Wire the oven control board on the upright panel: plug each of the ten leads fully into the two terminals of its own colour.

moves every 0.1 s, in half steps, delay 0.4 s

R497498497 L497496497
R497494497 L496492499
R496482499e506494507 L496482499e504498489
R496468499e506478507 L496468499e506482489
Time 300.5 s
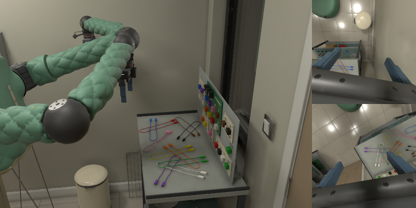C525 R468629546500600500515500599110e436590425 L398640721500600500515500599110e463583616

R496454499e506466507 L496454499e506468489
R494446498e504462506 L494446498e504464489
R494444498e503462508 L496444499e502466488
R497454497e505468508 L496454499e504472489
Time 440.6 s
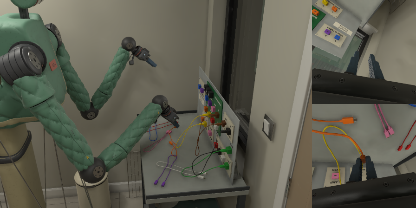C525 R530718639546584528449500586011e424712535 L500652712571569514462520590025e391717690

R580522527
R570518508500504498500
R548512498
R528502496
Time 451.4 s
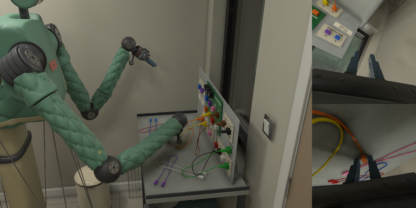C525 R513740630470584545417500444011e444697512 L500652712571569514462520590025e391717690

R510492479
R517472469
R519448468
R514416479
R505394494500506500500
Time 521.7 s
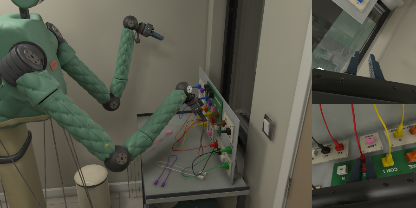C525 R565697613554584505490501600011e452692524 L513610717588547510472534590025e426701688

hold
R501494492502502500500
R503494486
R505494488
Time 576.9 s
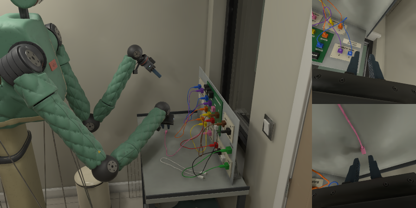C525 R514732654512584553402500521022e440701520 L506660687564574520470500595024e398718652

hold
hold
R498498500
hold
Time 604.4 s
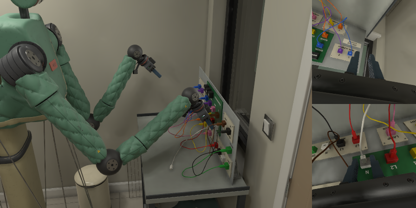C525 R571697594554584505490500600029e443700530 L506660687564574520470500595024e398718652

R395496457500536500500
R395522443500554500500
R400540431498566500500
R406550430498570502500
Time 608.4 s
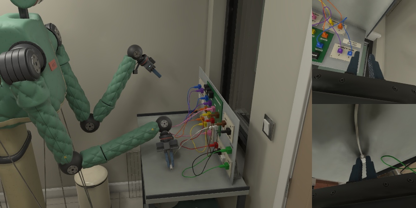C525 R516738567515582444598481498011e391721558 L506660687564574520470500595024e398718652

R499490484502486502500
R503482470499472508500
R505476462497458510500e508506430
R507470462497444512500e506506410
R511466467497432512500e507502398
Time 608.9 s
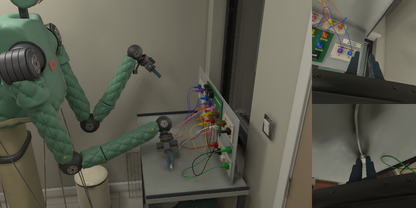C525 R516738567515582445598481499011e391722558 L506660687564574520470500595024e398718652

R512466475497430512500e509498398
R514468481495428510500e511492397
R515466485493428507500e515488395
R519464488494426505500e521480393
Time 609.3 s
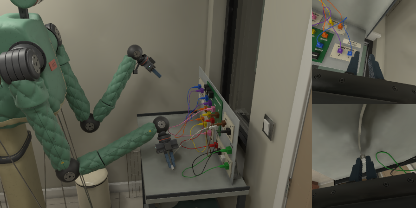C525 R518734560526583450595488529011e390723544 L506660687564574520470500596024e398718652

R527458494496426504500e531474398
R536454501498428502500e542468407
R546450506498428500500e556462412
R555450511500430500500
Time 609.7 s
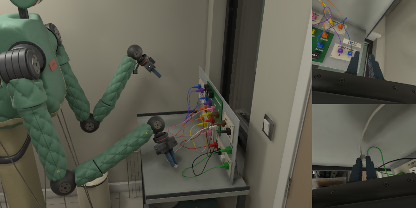C525 R521727556543583465567497574011e391722521 L506660687564574520470500596024e398718652

R581468515502446500500
R607490517502468500500
R617512518500486498500
R615524518500496496500
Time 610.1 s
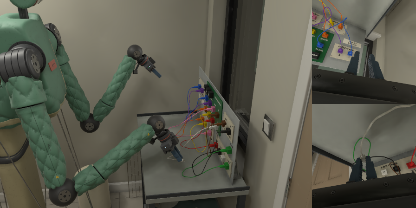C525 R529718555554584489519501598010e399715499 L506659687564574520470500595024e398718652

R597526516501500494500
R579522511501500494500
R554512507
R534504505500502498500
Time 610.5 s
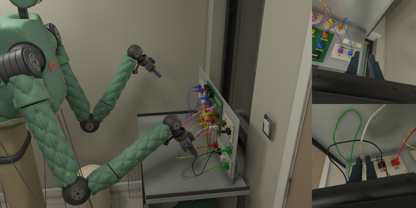C525 R550716558554584505491500600011e416708496 L506660687564574520470500595024e398718652

R514498503
hold
hold
hold
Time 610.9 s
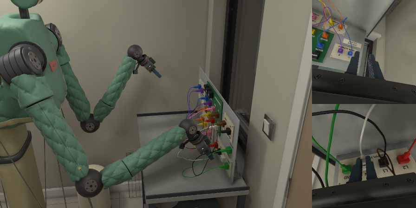C525 R568721561557582506490500599010e426705502 L506660687564574520470500596024e398718652

hold
R500498502
hold
R498496504
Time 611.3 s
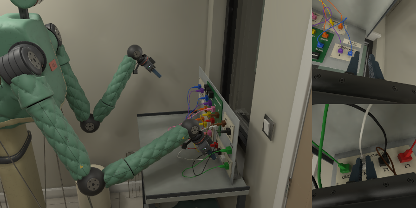C525 R570722561557582505490500600010e427705503 L506659687564574520470500595024e398718652

hold
hold
hold
R501496494
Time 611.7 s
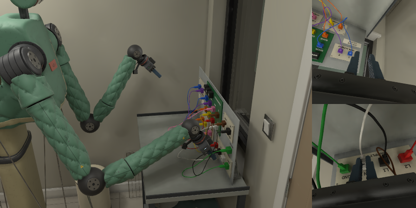C525 R570722561557582505491500600010e428705504 L506660687564574520470500595024e398718652

R503496486
R503496490502500500500
R502496496
R506496503
R508496503
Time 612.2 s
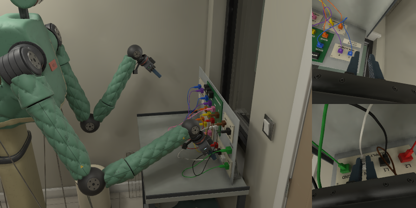C525 R570722560557582505491500600010e428705504 L506659687564574520470500595024e398718652

R508496503
R510498501
R510498503500500498500
R510498503500500496500
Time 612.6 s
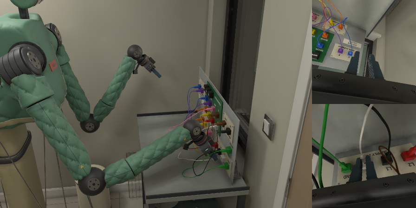C525 R572722559557582506491499600010e428704503 L506659687564574520470500595024e398718652

R516498503
R522498502
R526498502
R530498503499502494500
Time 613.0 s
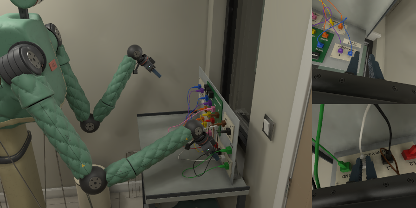C525 R573722559557582506491499600010e430704504 L506659687564574520470500595024e398718652

R528498502
R520496502501500492500
R512496501503500494500
R504496500500500496500
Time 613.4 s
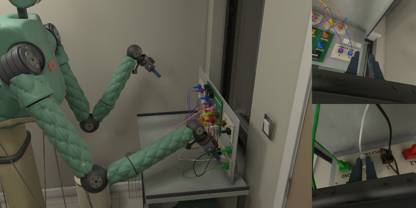C525 R575722559556582506490499600010e431703505 L506659687564574520470500596024e398718652

R498496502
R496496502500500498500
R496496502
hold
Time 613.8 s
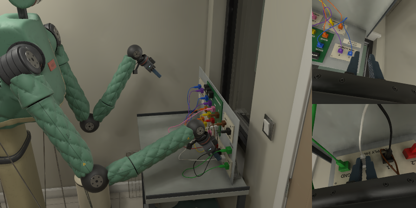C525 R575722560556582505491500600010e432703505 L506660687564574520470500595024e398718652

R496496502
hold
R496496502500500500513
hold
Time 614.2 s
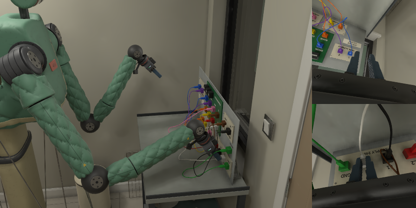C525 R575722560557582505491500600010e431703505 L506660687564574520470500595024e398718652

hold
hold
hold
hold
R496496502
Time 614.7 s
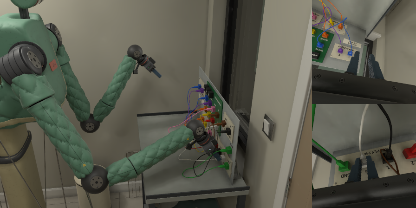C525 R575722560557582506491500600023e431703505 L506660687564574520470500595024e398718652

R488492501
R476486500
R456474496
R438464493
R423446485500502498500e467506467
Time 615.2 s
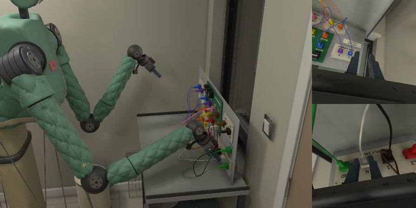C525 R575722559557582505491500600023e431703505 L506660687564574520470500595024e398718652

R413432480500506498500
R416418473500508496500
R420410469500508496500
R427406466498510496500
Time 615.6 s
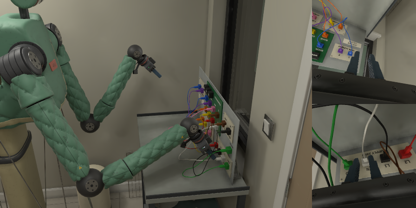C525 R566717558557582505491500600023e425705501 L506660687564574520470500596024e398718652

R431404464499510494500
R433402464501510494500
R431400462501512494500
R433400462499512494500
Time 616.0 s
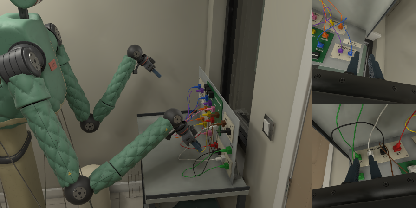C525 R548701553560580503496499600023e416707492 L506659687564574520470500596024e398718652

R437404464499510494500
R446416471500508496500
R456432476500508496500
R471454485498506498500e515488489
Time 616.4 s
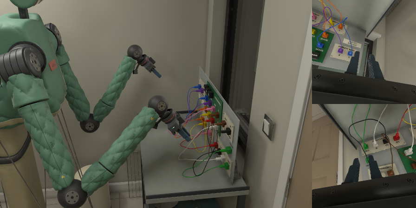C525 R534680544564577498504499600023e411706486 L506659687564574520470500596024e398718652

R481470490
R490484495500502500500
hold
hold
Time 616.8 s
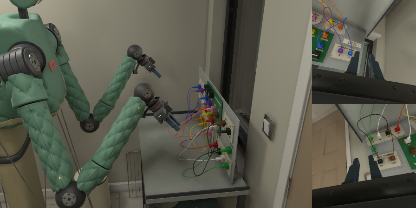C525 R522663538566575494510499600023e411704482 L506659687564574520470500595024e398718652

R498496504
hold
hold
hold
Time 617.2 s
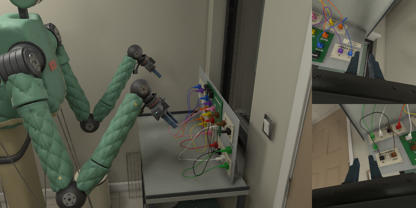C525 R520660536566574492512499599023e412703481 L506660687564574520470500595024e398718652

hold
hold
hold
hold
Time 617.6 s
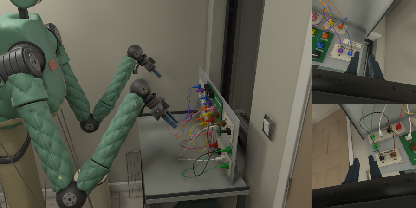C525 R520659536566575492512500599023e412703481 L506659687564574520470500595024e398718652

hold
hold
hold
hold
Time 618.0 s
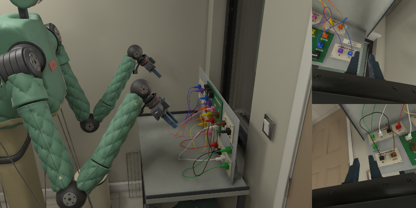C525 R520659536566575492512500599023e412703481 L506659687564574520470500595024e398718652

done
